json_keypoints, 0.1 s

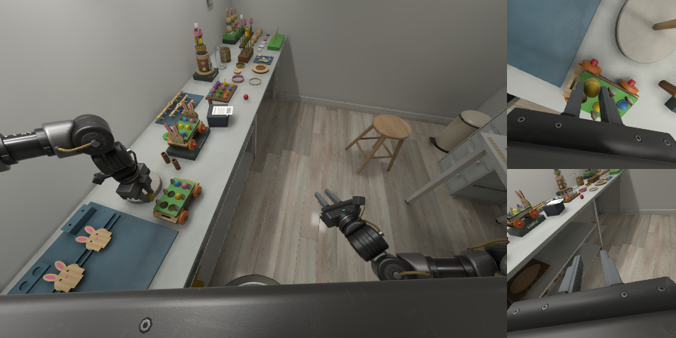R 442 -261 148, 91 25 -34, 26 -96 0, 30. L 458 365 146, -1 0 -100, 100 -6 -1, 26. Base. Camera 124 -2 749, 59 -2 -81, -3 -100 0
{"right": {"points": [333.2, -291.0, 189.4, 435.2, -237.0, 148.3, 448.4, -285.1, 148.2]}, "left": {"points": [458.7, 365.2, 266.4, 480.8, 364.0, 146.3, 435.3, 366.8, 146.5]}, "base": [0.0, 0.0, 0.000]}

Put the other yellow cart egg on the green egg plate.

{"right": {"points": [333.2, -291.4, 189.6, 435.2, -237.4, 148.5, 448.4, -285.4, 148.4]}, "left": {"points": [497.5, 322.7, 258.3, 513.8, 319.9, 138.2, 479.8, 326.3, 138.4]}}
